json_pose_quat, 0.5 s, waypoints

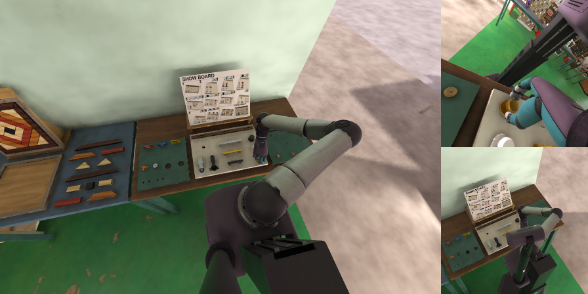R 353 -174 930, 0 0 -100, -98 22 0, 34, tips 15 22 124, 23 71 126, 6 72 126, -10 40 66, -21 39 60. Base. Head -12 60. Camera 8 139 1752, 49 -10 -87, -20 -98 0
{"arm": {"position": [0.353, -0.174, 0.930], "rotation": [0.000, 0.626, -0.780, 0.001], "gripper": 0.034, "thumb": [0.015, 0.022, 0.124], "index": [0.023, 0.071, 0.126], "middle": [0.006, 0.072, 0.126], "ring": [-0.010, 0.040, 0.066], "little": [-0.021, 0.039, 0.060]}, "base": [0.000, 0.000, 0.000], "head": [-0.201, 1.049]}

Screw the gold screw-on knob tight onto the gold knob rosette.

{"arm": {"position": [0.354, -0.174, 0.931], "rotation": [0.001, 0.630, -0.777, 0.001], "gripper": 0.024, "thumb": [0.015, 0.027, 0.124], "index": [0.023, 0.065, 0.126], "middle": [0.006, 0.067, 0.126]}}
